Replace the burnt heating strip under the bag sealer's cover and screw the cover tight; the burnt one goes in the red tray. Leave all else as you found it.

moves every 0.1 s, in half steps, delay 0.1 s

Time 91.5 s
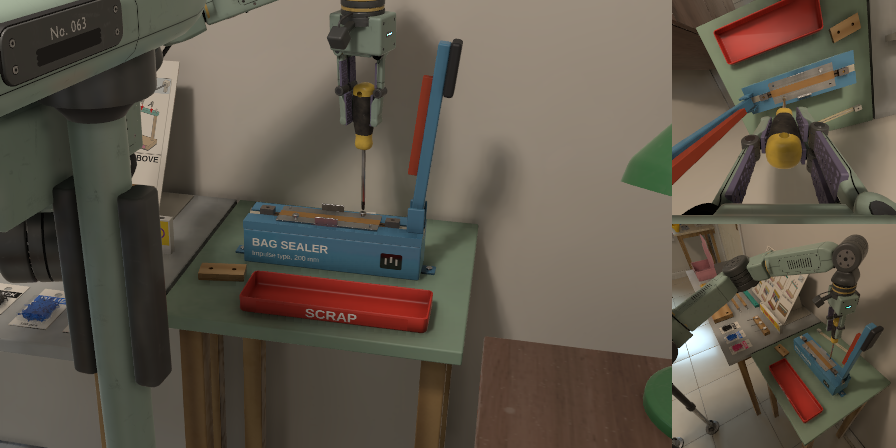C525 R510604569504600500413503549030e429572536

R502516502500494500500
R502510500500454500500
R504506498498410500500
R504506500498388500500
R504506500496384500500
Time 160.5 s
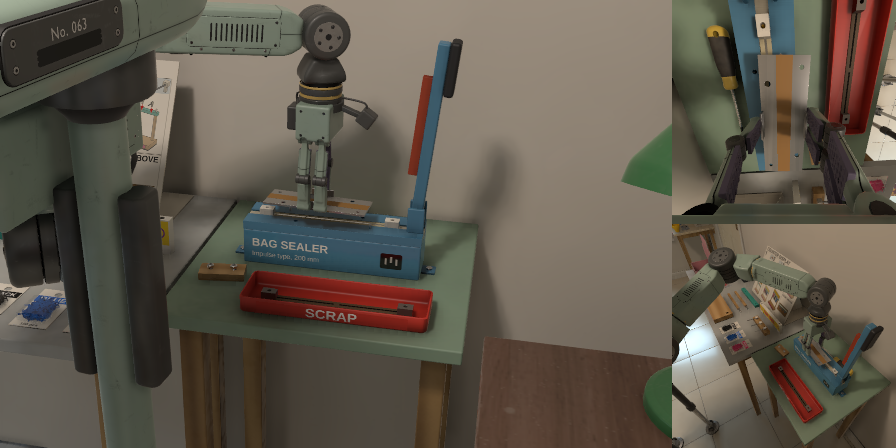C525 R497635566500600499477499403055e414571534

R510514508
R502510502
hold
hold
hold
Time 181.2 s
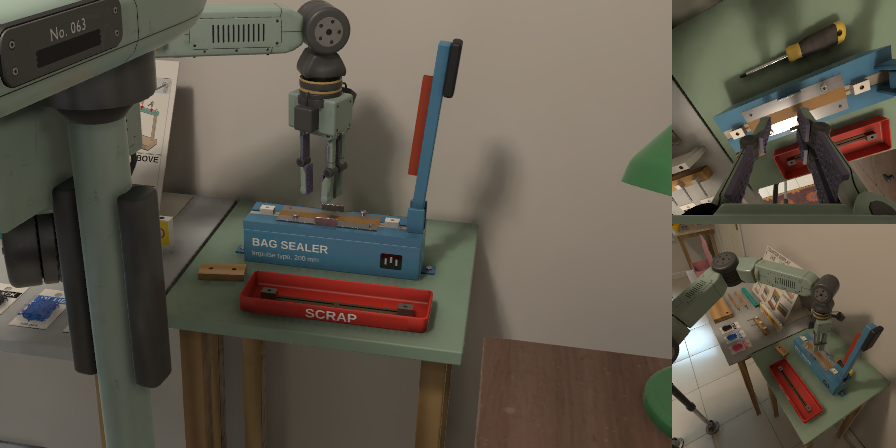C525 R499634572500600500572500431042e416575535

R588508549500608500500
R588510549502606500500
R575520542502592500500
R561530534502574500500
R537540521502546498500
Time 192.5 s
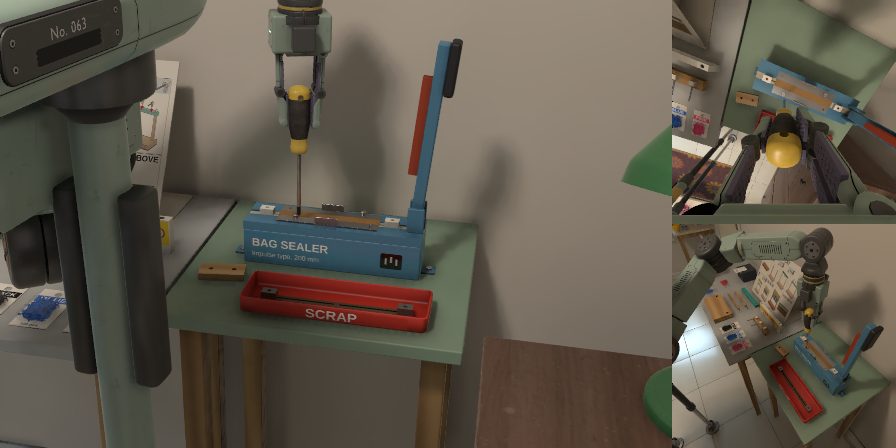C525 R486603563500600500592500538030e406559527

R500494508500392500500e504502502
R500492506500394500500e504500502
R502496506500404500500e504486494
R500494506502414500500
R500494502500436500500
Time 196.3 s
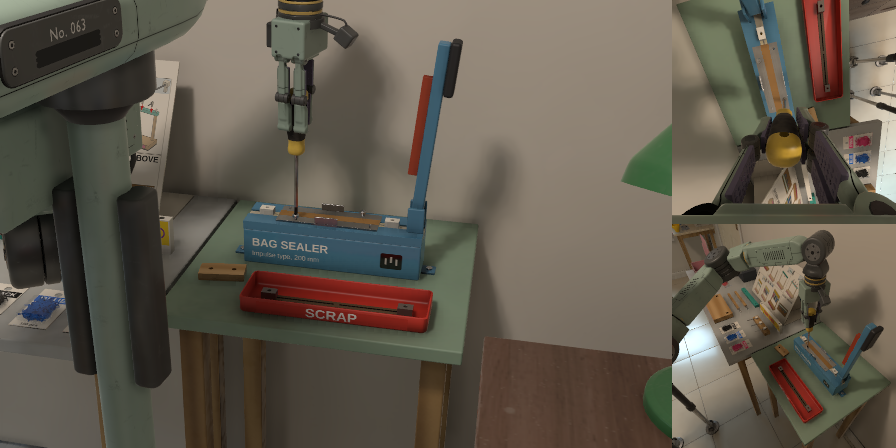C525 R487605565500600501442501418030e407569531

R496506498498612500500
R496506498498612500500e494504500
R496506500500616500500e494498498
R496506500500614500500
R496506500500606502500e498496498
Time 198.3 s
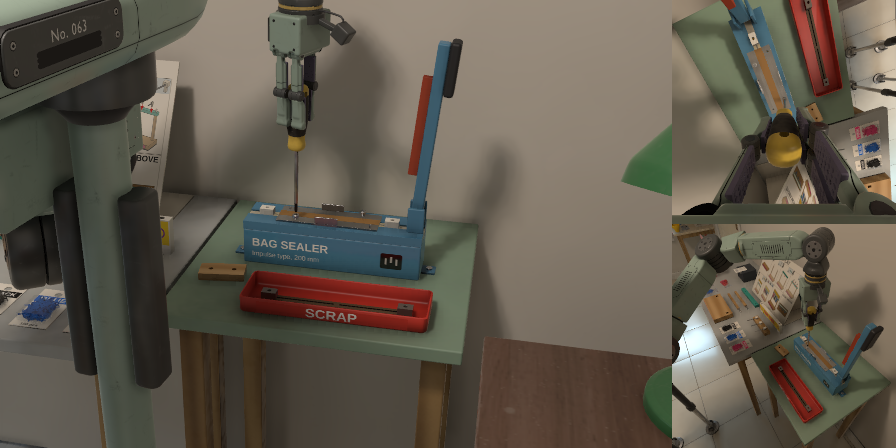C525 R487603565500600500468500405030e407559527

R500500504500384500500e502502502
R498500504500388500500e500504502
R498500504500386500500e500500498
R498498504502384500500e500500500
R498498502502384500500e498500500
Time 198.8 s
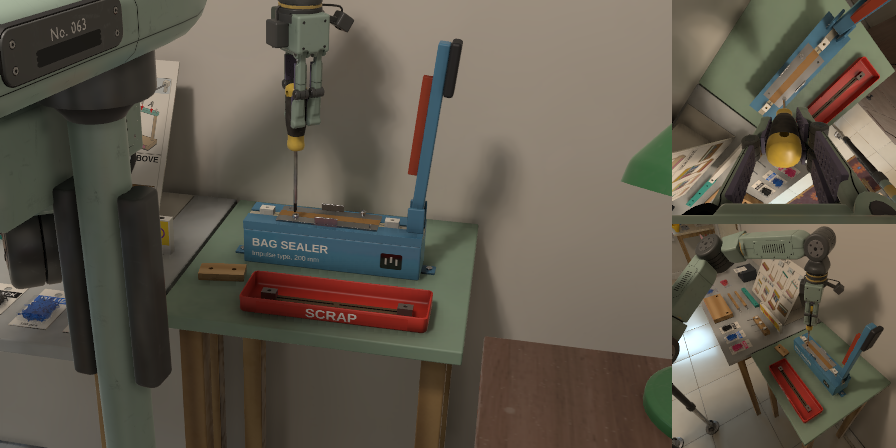C525 R486603566499600500569500428030e407559527

R496500500500384500500e496506502
R496502500500384500500
R496500502500384500500e496502500
R496498500500384500500
R496500498500386500500e494502498
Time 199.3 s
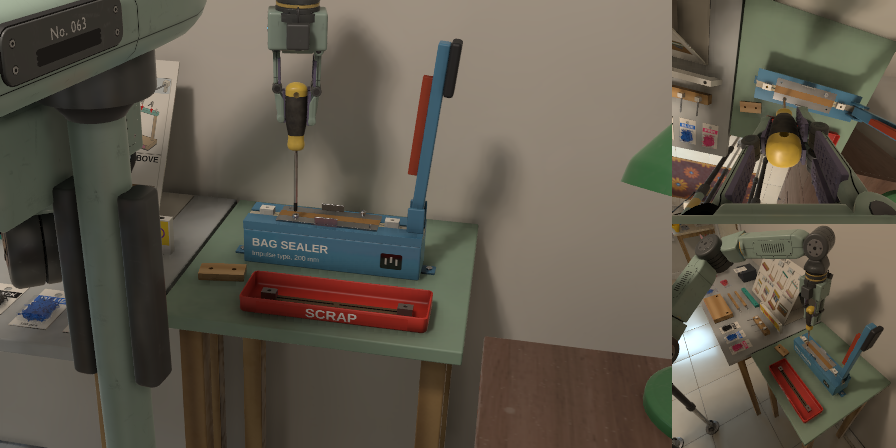C525 R485603567500600499596500527030e406559527

R496498496500384500500e494500498
R496500496500384500500e494508502
R496500498500394500500e494504500
R498500498500432500500
R500500500500476500500
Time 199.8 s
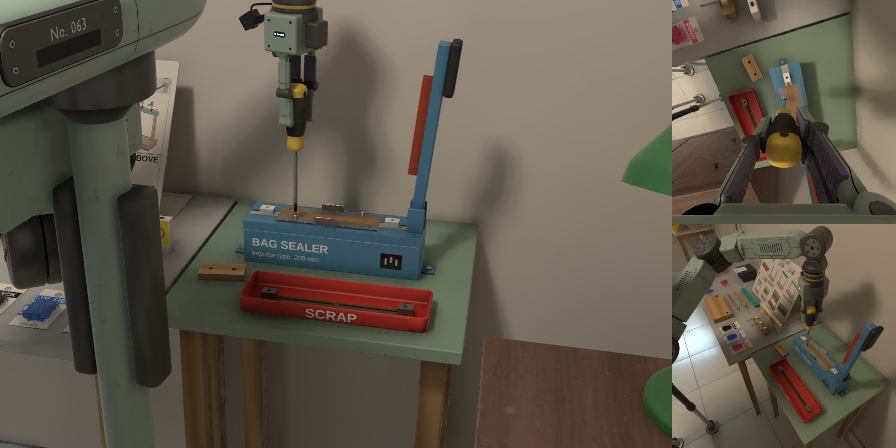C525 R484603566500600499536500593030e405559526

hold
hold
R500508500500500500500
R502516500500506500500
R502514502500548500500
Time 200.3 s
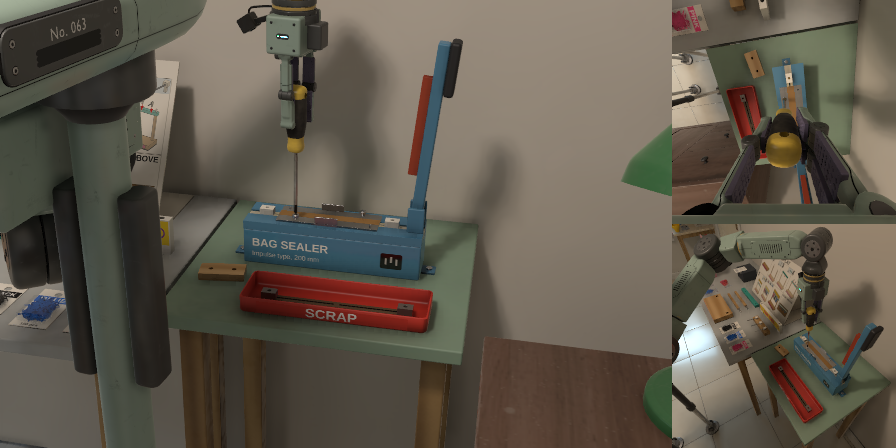C525 R485605566500600500536500593031e405560527

R502506502500592500500
R502506504500612500500
R504506504498616500500
R504506502498616500500
R504506500500616500500
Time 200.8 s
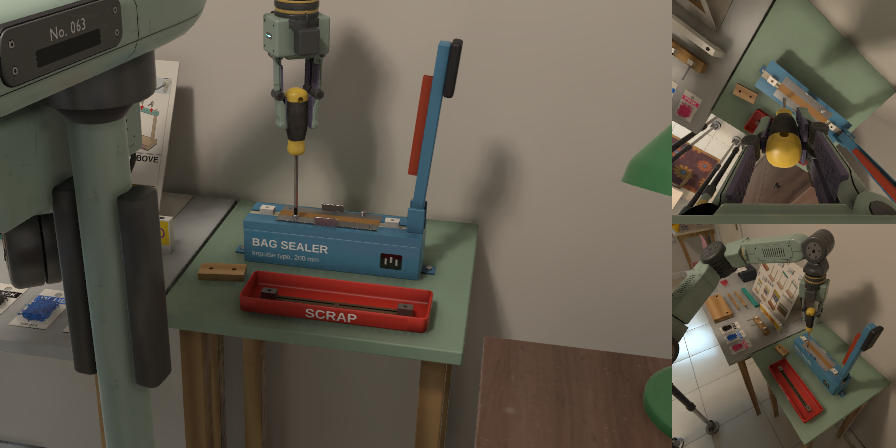C525 R485605567499600500597501524030e406567530

R504506500500620500500
R504506500498618500500e504508504
R504506500498618500500
R502506498500616500500e498502500
R502506498500616500500e498496498
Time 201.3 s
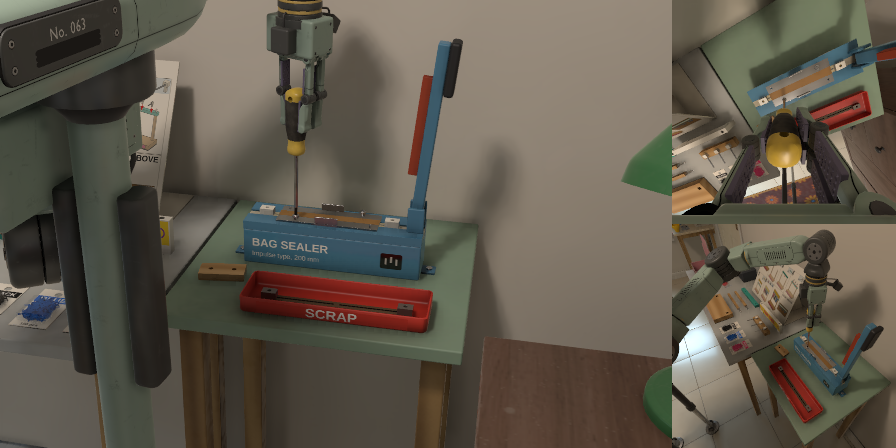C525 R486605566500600500566501425030e407569531

R502506498498616500500
R502506496500618500500e500500500
R500506496500618500500e496498498
R500506496500620500500
R498506496500618500500e494502500
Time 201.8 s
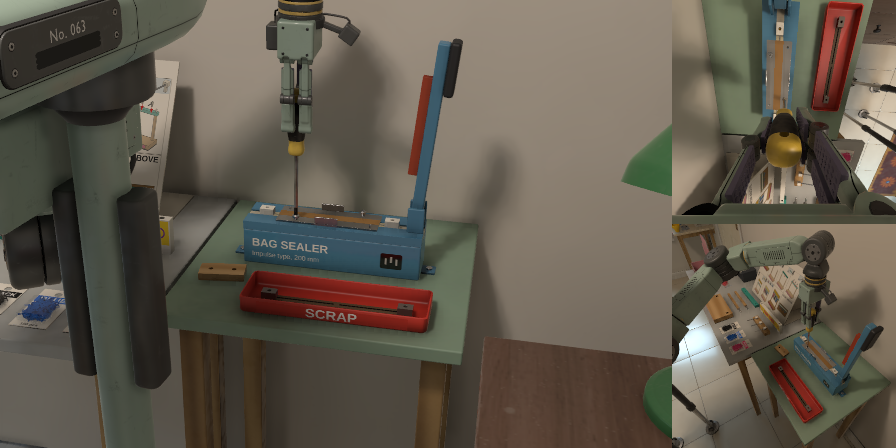C525 R487605565500600501465501406030e407570531

R498506496500616500500
R498506498500616500500e494504500
R496506500498618502500e496494496
R496506500500618500500
R496506500500618500500e494506500
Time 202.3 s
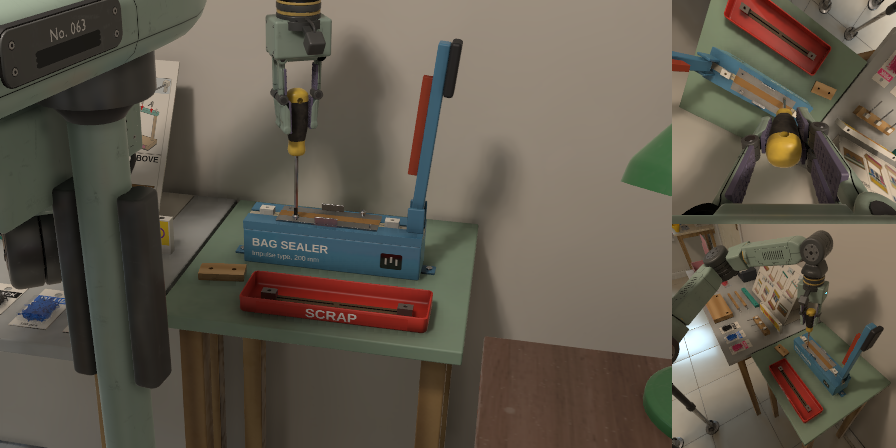C525 R486605564500600501401501486030e406570531

R496504500500610500500e494496498
R498496500500566500500
R500488500500520500500
R502486500500458500500
R504492500500410500500
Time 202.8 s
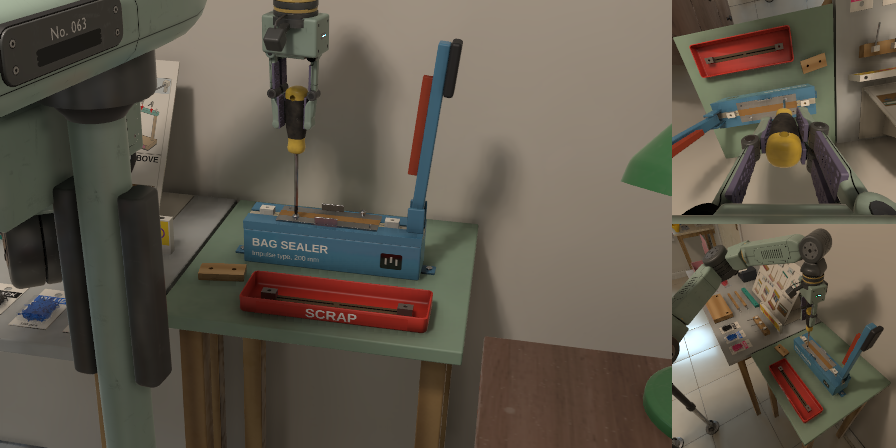C525 R485603564501600500403500524030e405567530

R504498500500390500500
R504500502500386500500e502480492
R504500502500386500500
R504500504500384498500
R504500504500384498500e504480492
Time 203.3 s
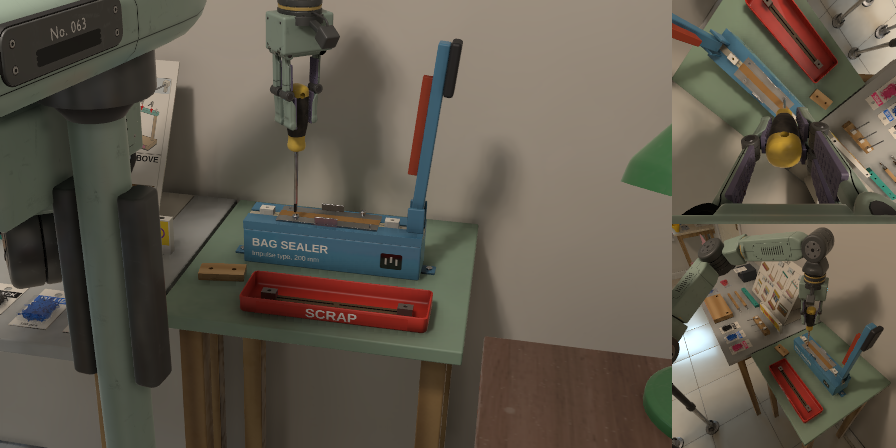C525 R487603565500600500432500427030e406561528

R502498504500386500500e504494498
R500500504500386500500
R500500504500384500500e502502502
R498498504500386500500
R498500504500384500500e502504502
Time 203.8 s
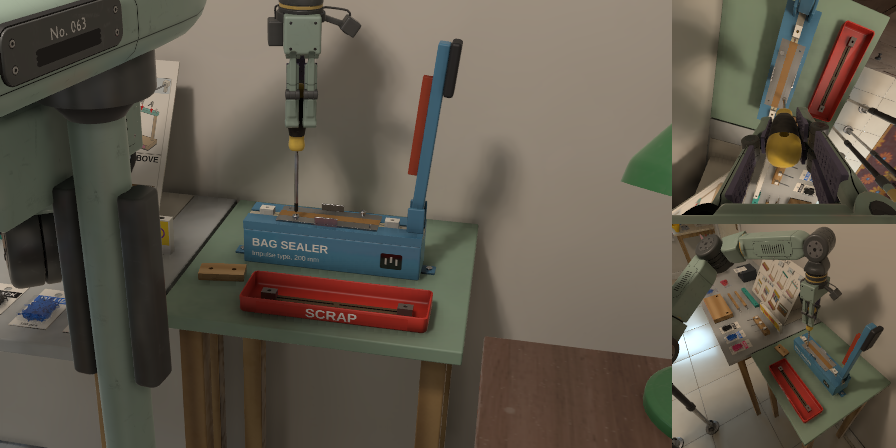C525 R487603566500600500532500405030e407559527

R498498504500382500500e500500500
R498500502500384500500e500504502
R496500502500386500500e498498498
R494500500500384500500e496496496
R494498500500386500500e496500500
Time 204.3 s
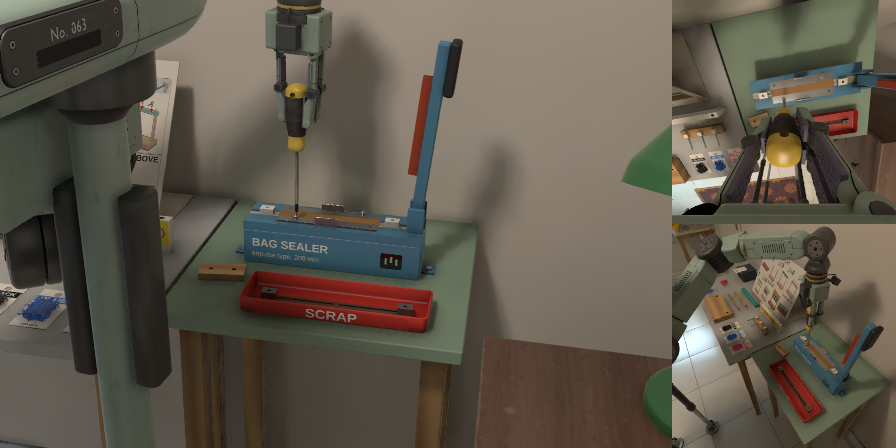C525 R486603567500600500599500483030e407559527

R496500500500382500500e496498498
R496500498500386500500e496496496
R496500498500386500500e496504500
R496500496500386500500e496500500
R498500496500392500500e496508504
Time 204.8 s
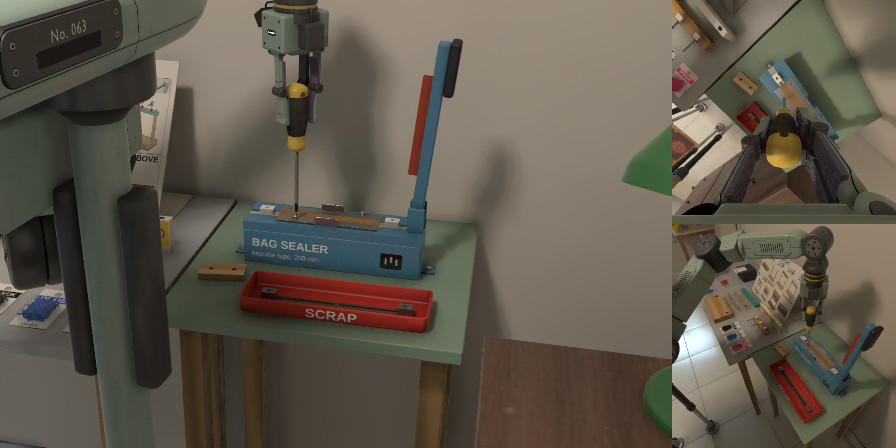C525 R485603566500600500561500580030e405559526

R498498498500432500500
R500500500498476500500
hold
R500500500500500500500
hold
hold
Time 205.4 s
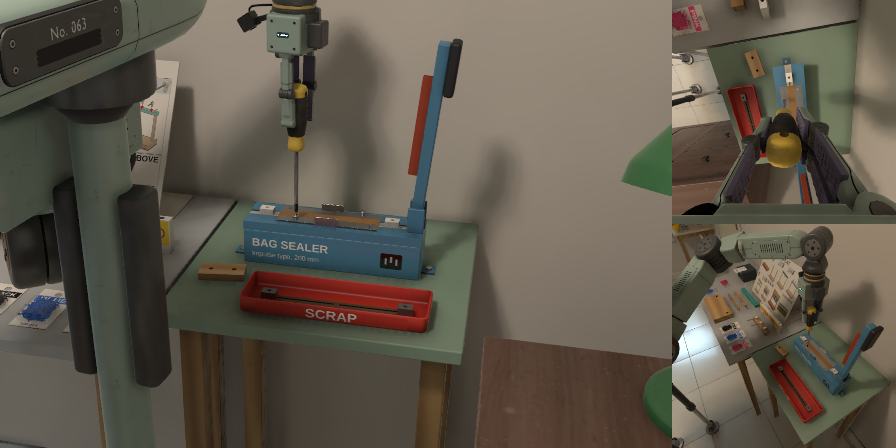C525 R484603566500600499534501594030e405560527

R500502500
R500510500
R500516500500508500500
R500512502500548500500
R502506502500590500500
R504506504500610500500
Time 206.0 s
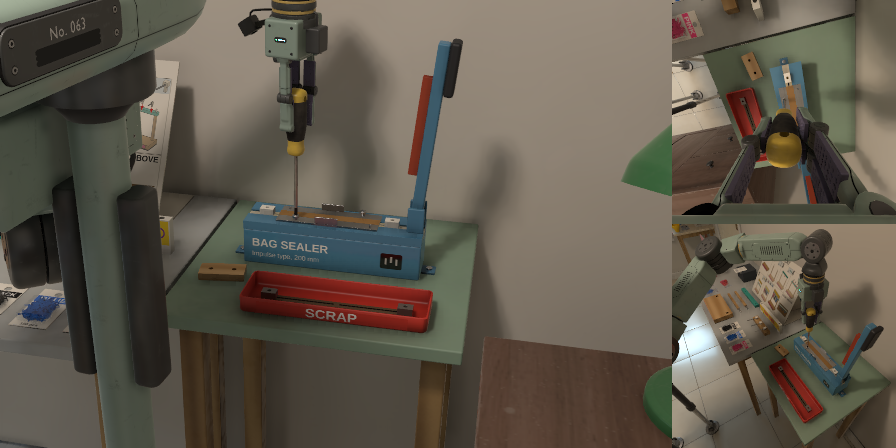C525 R484605566500600500556500583030e405563528

R504506504500614500500e505536516
R504506502500616500500
R504506502500616500500
R504506500500616500500e502506502
R504506500500616500500
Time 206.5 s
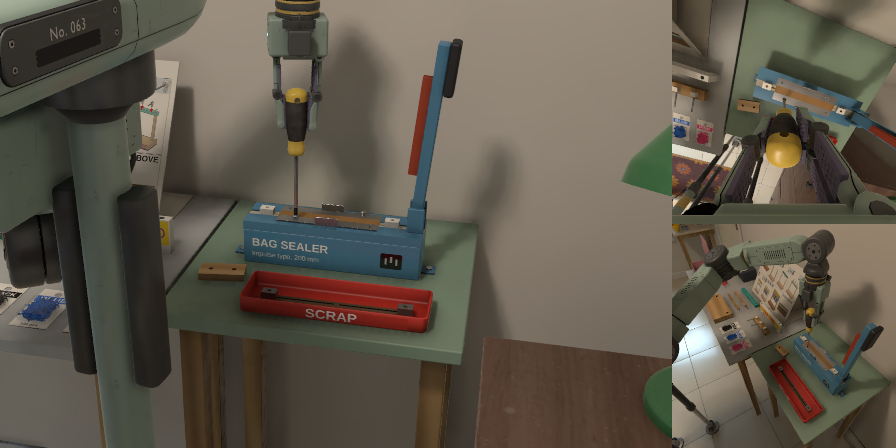C525 R486605567500600500600500491030e407569531

R504506498500616500500e502510504
R504506498500616500500e500496500
R502506498500618500500
R502506496500618500500e500506502
R502506496500616502500e500496498
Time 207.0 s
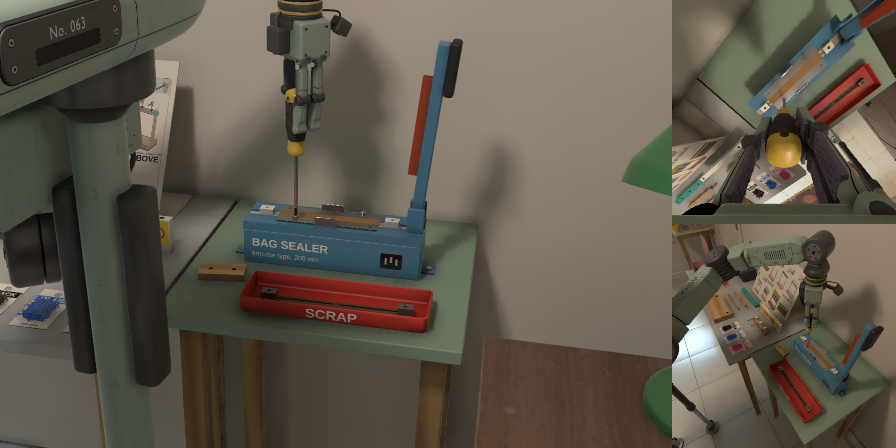C525 R486605566500600500538500408030e407570532

R502506496500616502500
R500506496500616500500e496504500
R498506498498618500500e494498498
R498506498498618500500
R496506498500616500500e494498498
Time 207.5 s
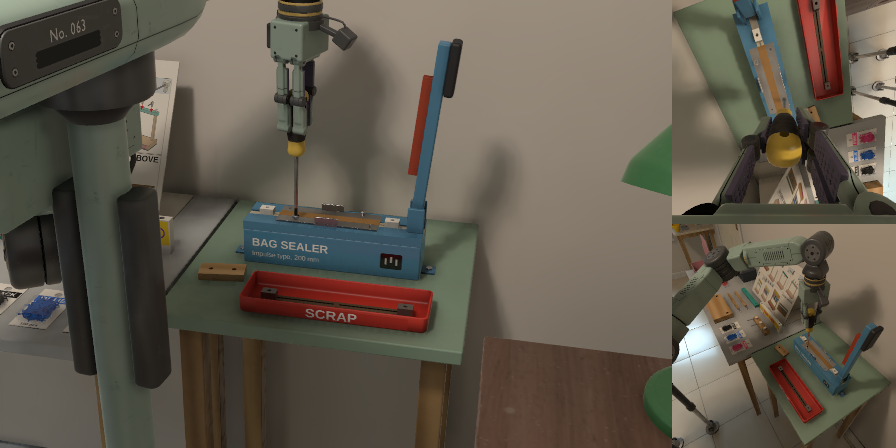C525 R486605565500600500437500422030e406570531

R496506498500616500500
R496506498500616500500e494512502
R496506500500618500500e496496498
R496504502500610500500
R498496500500566500500
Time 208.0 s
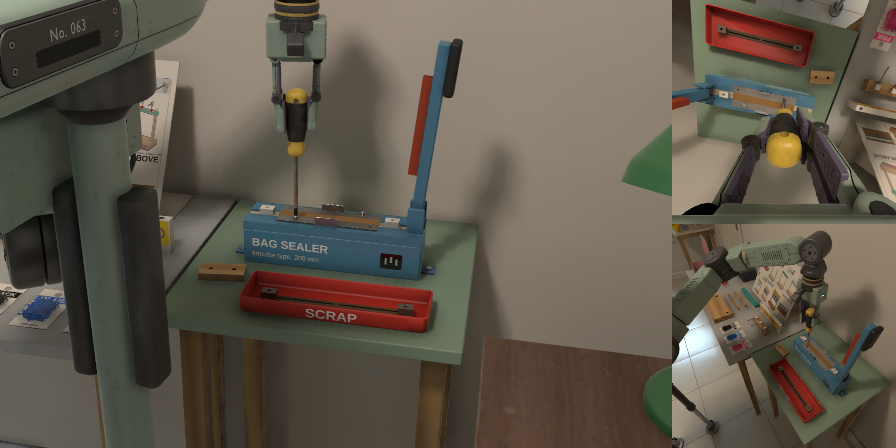C525 R485605564501600500402501519030e405570531

R500488500500518500500
R502486500500458500500
R504492500500410500500e502466488
R506498500500390500500
R504500502500384500500e504482494
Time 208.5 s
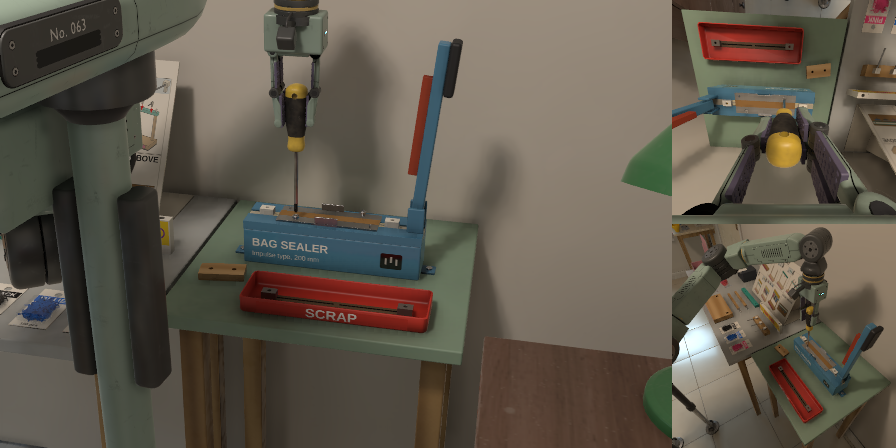C525 R486603564500600500400500494030e406565529

R504500502500384500500
R504500504500384500500
R502498504500386500500
R502498504500386498500e502490496
R500500504502386498500e500496498
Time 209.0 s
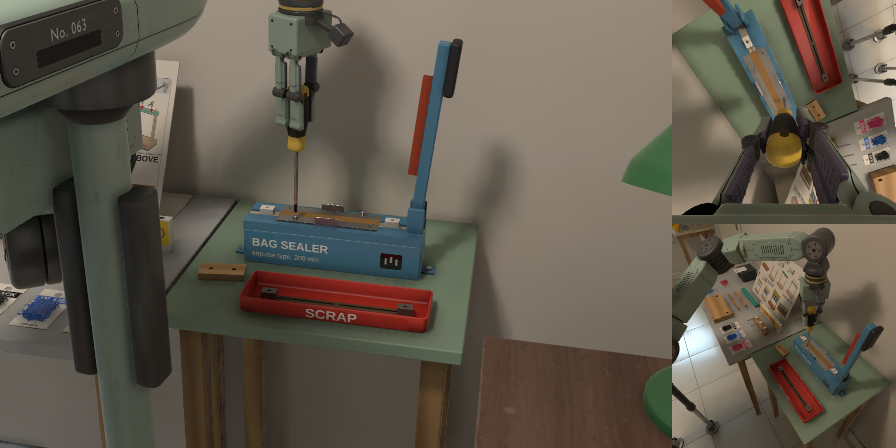C525 R487603565500600500459500409030e407560527

R500502504500386500500e502502502
R498500504500382500500e504500502
R498498504500384500500e502496498
R496498504500384500500e500500500
R496500504500382500500
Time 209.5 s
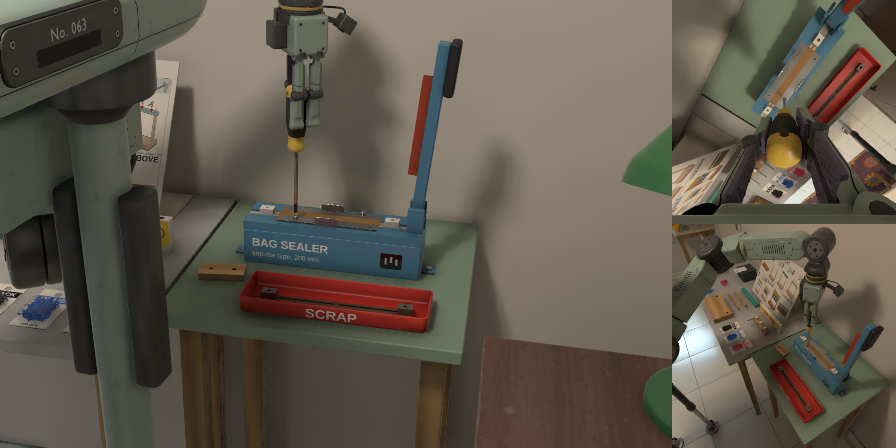C525 R486603566500600500561500421030e407560527

R496500502500386500500e498502500
R496498500500386500500
R496500500500384500500e496504502
R496500500500386500500e496502500
R496502498500384500500e496498498
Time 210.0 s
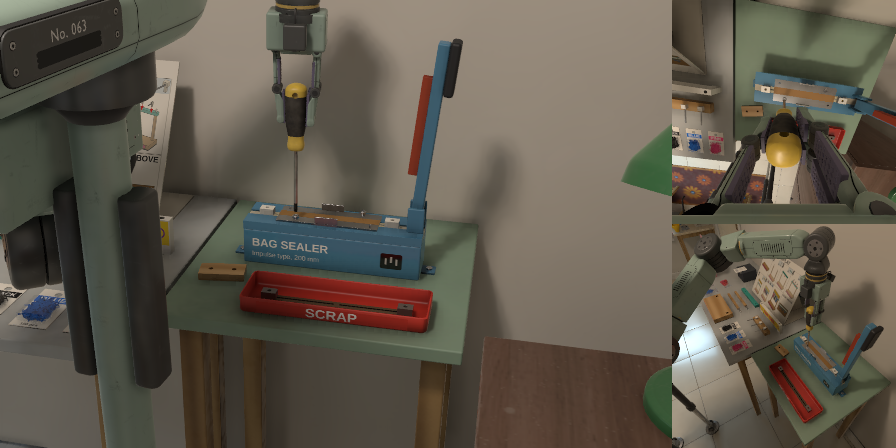C525 R485603567500600500599500517030e406559527

R496500498500386500500e496502500
R496498496500386500500e496502500
R496500496500392500500
R498498498500432500500
R500498500500476500500
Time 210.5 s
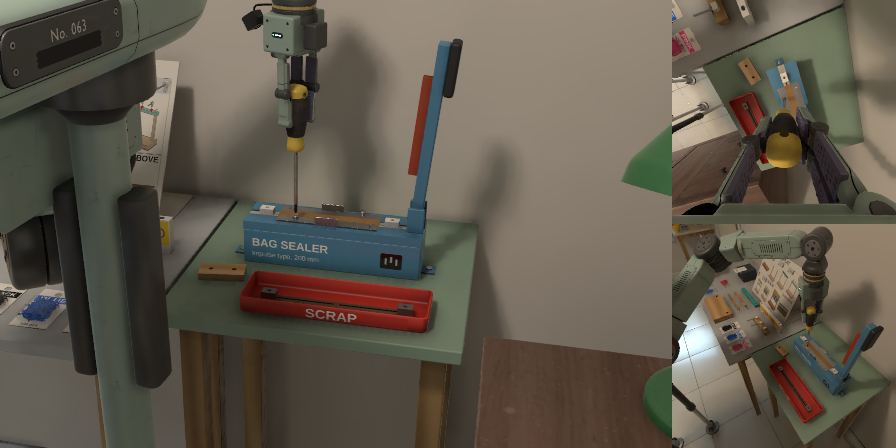C525 R484604566500600500538500593030e405557525

hold
R502500500500500500500
hold
R500502500
R500510500
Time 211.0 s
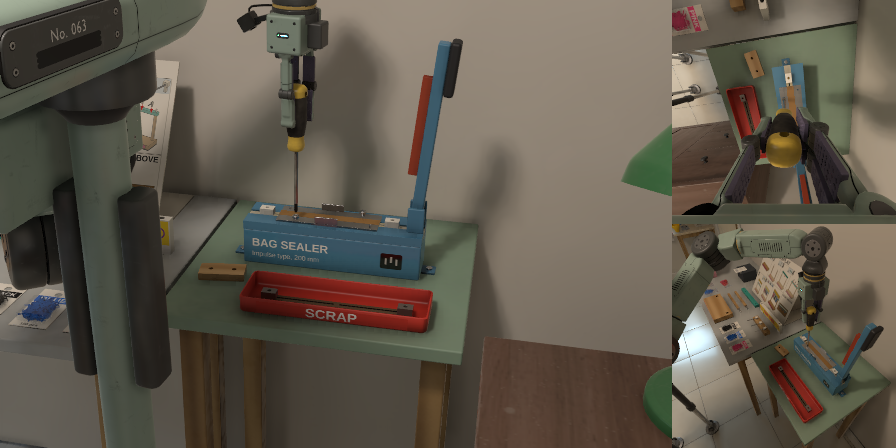C525 R485603566500600500534500594030e405557525

R500516498500508500500
R502512500500548500500
R502506502500592500500
R502506504500610500500
R502506504500614500500
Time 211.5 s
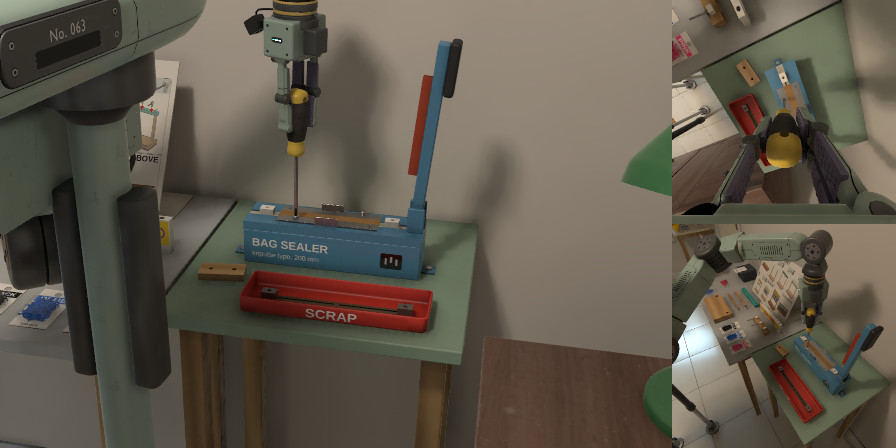C525 R485605566500600500572500569030e405562528

R504506502500616500500e505538518
R504506502500618500500
R504506502498618500500
R504506500498616500500
R504506498500618500500e502502502
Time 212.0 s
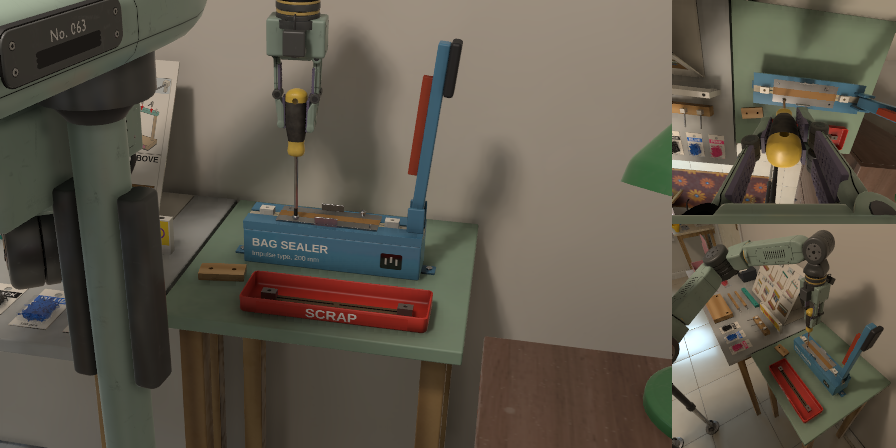C525 R486605567500600500595500470030e407570532

R504506498500616500500
R502506498500616500500e500504502
R502506498500616500500e496498498
R500506496500616500500
R500506496500616500500e498502500
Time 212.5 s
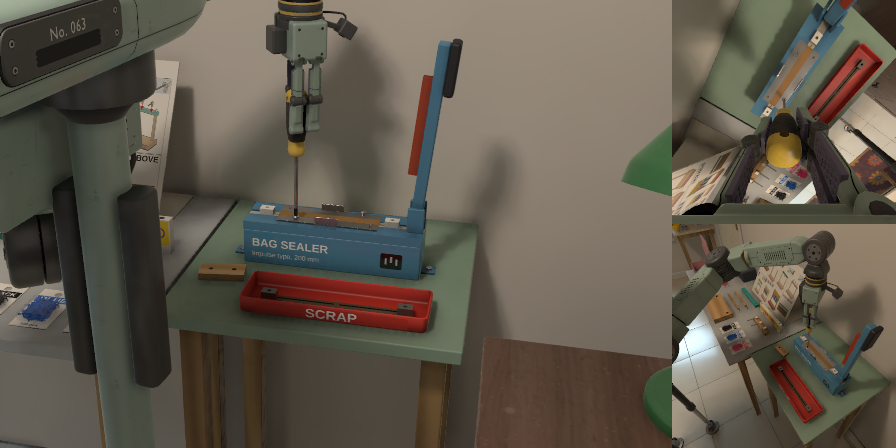C525 R487605566500600500518500402030e407570532

R500506496500616500500e496496498
R500506496500618500500
R498506498500616500500e496498498
R496506498498618500500
R496506498500616500500e494510502
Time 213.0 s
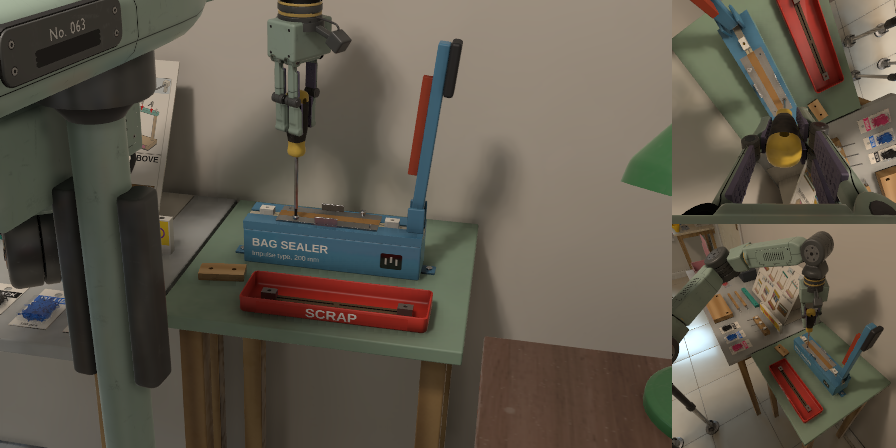C525 R486605565500600500422500437030e406570531

R496506498500618500500e494498498
R496506500498618500500
R496504502500608500500e496502500
R498496500500570500500e498486496
R500488500500518500500e502474492
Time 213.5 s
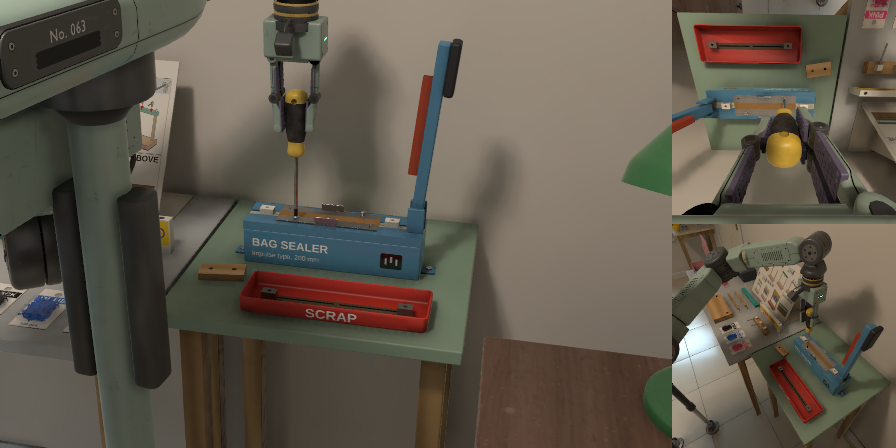C525 R485605564501600500406500534030e405569531

R502486500500458500500e500470488
R504494500500410500500e502480492
R504498500500388500500
R504500502500384500500
R504498502500386498500
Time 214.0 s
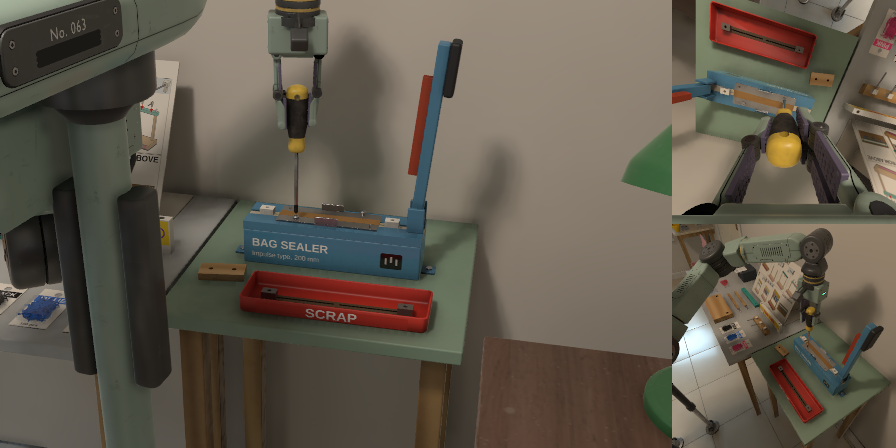C525 R486604564500600500404500472030e406562528

R504498502500384498500e504480492
R504500504500384500500e504498500
R502500504500386500500e506500502
R500500504500384500500e504502502
R500498504500384500500
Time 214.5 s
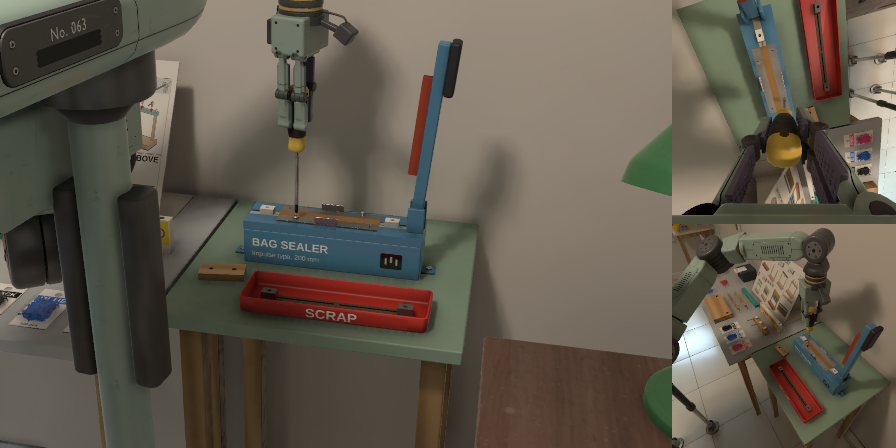C525 R487604565500600500479500402030e407560527

R500500504500386500500e502502502
R498500504502384500500
R498502504500382500500e500506502
R496498502500386500500e500504502
R496500502500384500500e498502500
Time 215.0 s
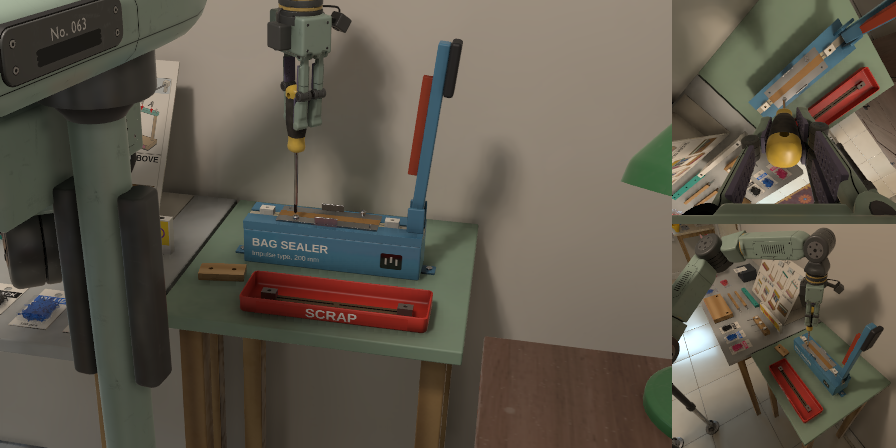C525 R486604566500600500577500436030e407560527

R496498502500386500500e496500500
R496500500500386500500
R496500500500386500500e496496496
R494498498500382500500e494510502
R496500498500384500500
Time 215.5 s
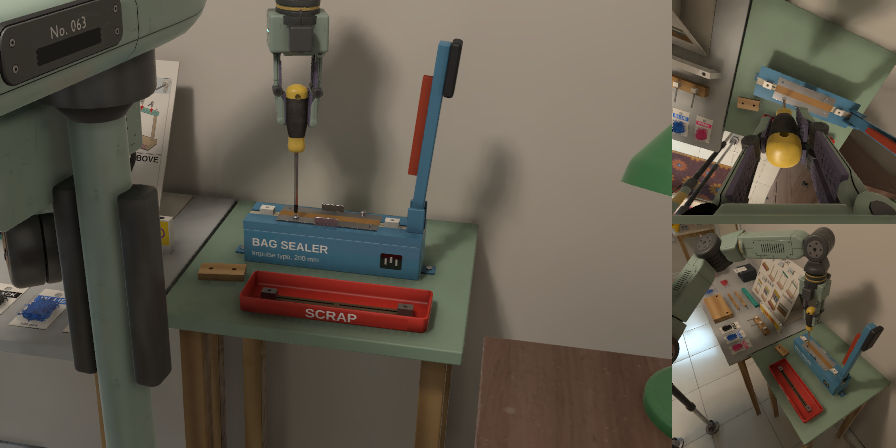C525 R485604566500600500593500538030e406560527

R496500496500386500500e496502500
R498498496500392500500
R498500498500434500500
R500498500500474500500
hold
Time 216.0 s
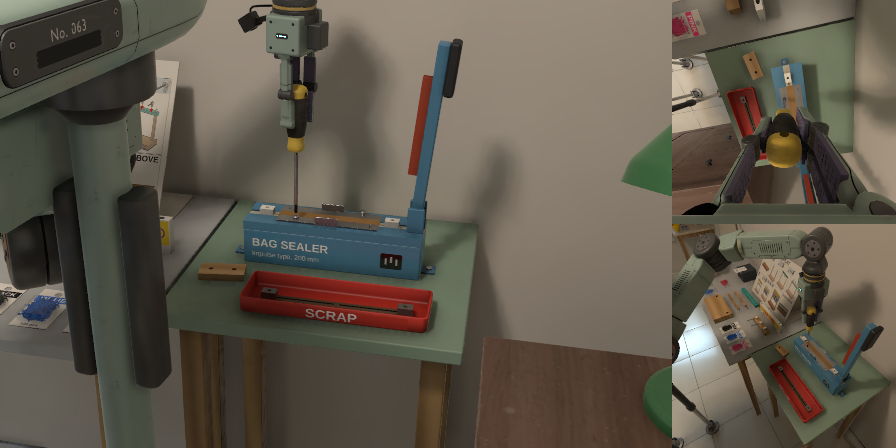C525 R484604566500600500534500594030e405558526

R500500500
R500502500
R500510500e498510506
R500516500500508500500
R500512502500548500500
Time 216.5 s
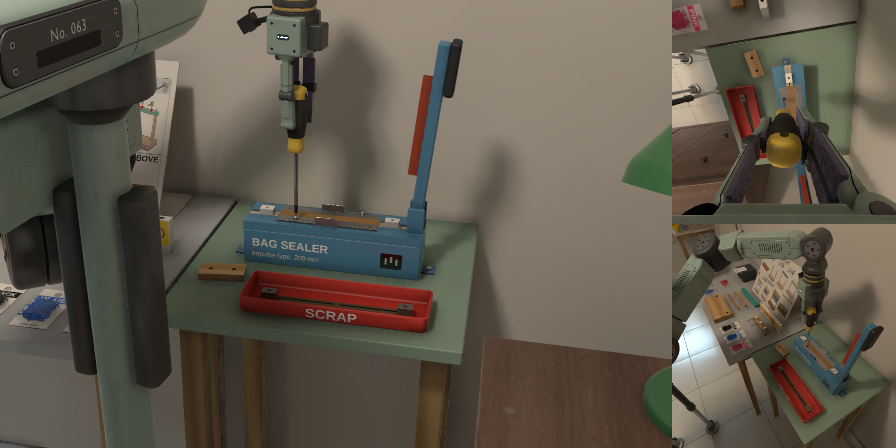C525 R485605566500600500534500594030e405560527

R502506504500590500500
R502506504500612500500
R502506504500616500500
R504506502500618500500
R504506502500616500500
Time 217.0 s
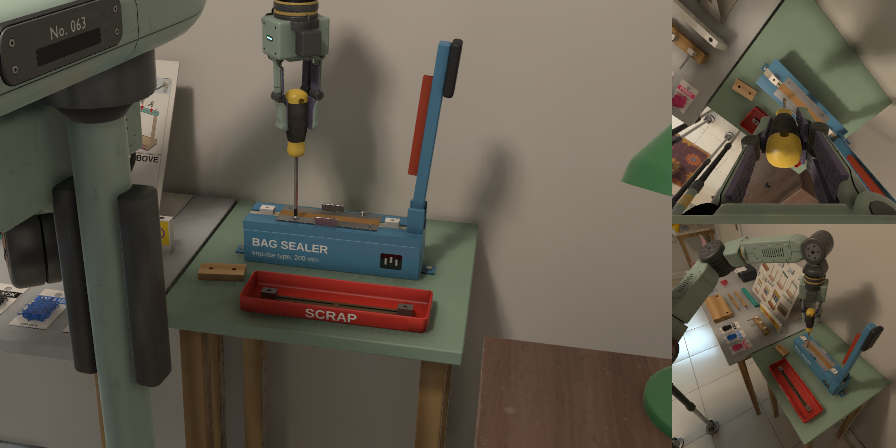C525 R485606567500600500594500534030e406566530

R504506500500616500500e508534514
R504506500500616500500e502512504
R504506500500616500500
R502506498500616500500e502510504
R502506498500616500500e498496498
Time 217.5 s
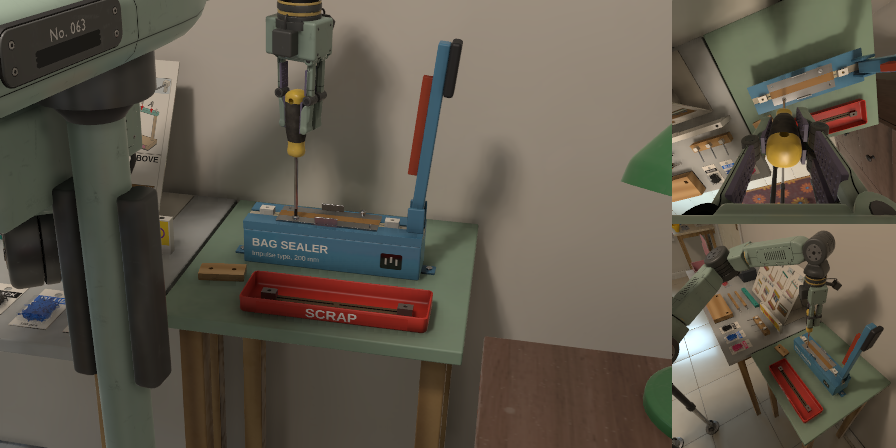C525 R486606566500600500574500433030e407570532

R502506498500618500500
R502506496500618500500e498506502
R502506496500616500500e496494498
R500506496500616500500
R498506496500618500500e494500498
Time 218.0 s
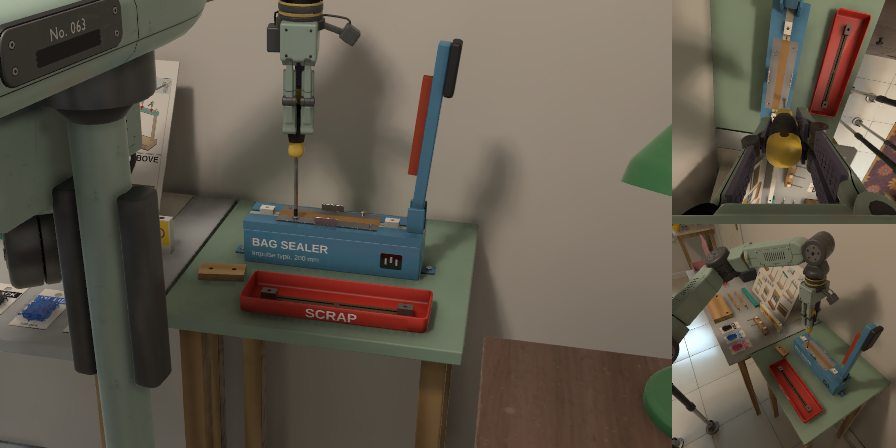C525 R487606565500600501476501403030e407570531

R498506498498618500500e492498496
R496506498498618500500
R496506498500616500500e494504500
R496506500500616500500e494500498
R496506500498616500500
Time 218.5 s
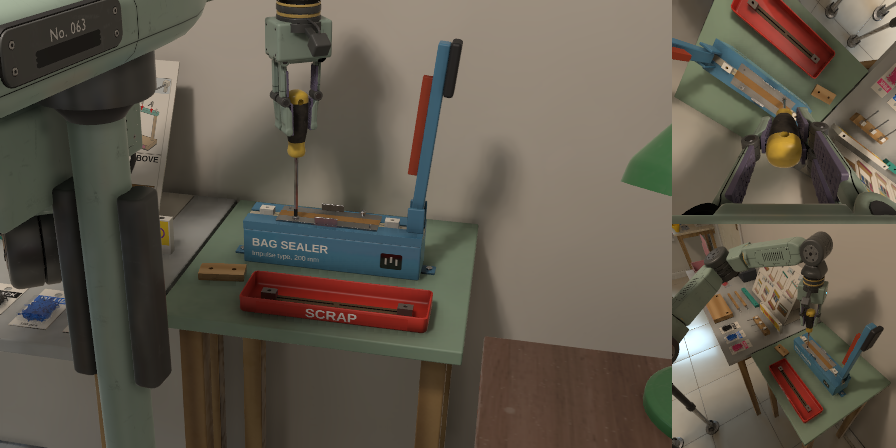C525 R486606564500600501403500476030e405569531

R496504500498610500500e496496498
R498496500500570500500
R500488500500516500500
R502486500500456500500
R504494500500410500500
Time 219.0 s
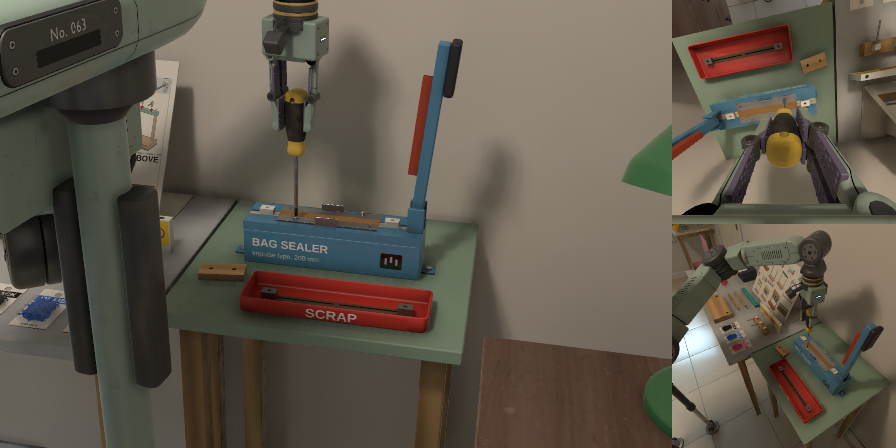C525 R485604564501600500405500532030e405567530

R504498500500388500500
R504498502500384500500e504478492
R504498504500384500500
R504500502500386498500
R502500502500384498500e502486494
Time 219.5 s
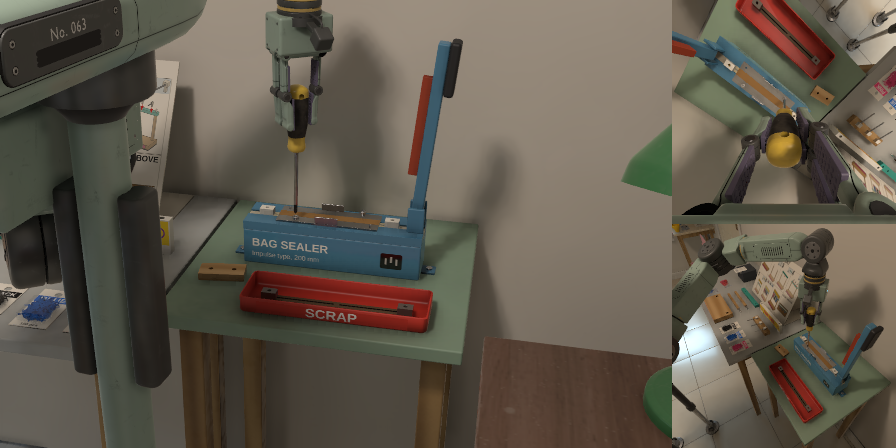C525 R486604565500600500425500434030e406560527

R502500504500386500500e504496498
R502500506500382500500e504504504
R500498504500384500500e502500502
R498498504500386500500e500500500
R498500504500384500500e500502500
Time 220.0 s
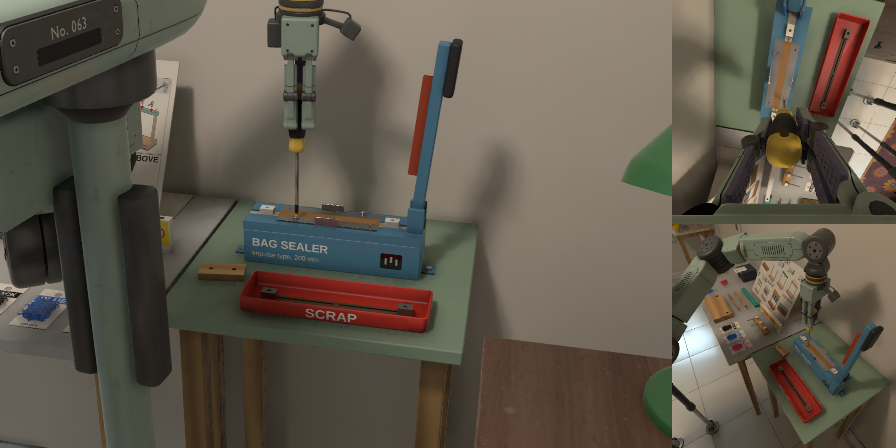C525 R487604566500600500522500403030e407560527

R498500504500386500500
R496500502500382500500e498500500
R496498502500382500500
R496500502500386500500e498506502
R494498500500384500500
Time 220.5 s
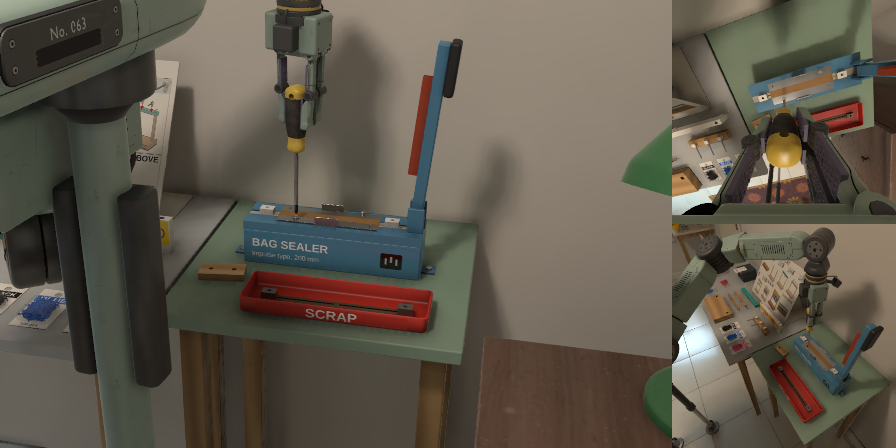C525 R486604567500600500597500474030e406560527

R494502498500386500500e496494496
R496498498500386500500e496508502
R498500498500384500500e496508502
R496500498500382500500e496500500
R496498496500392500500e496500500
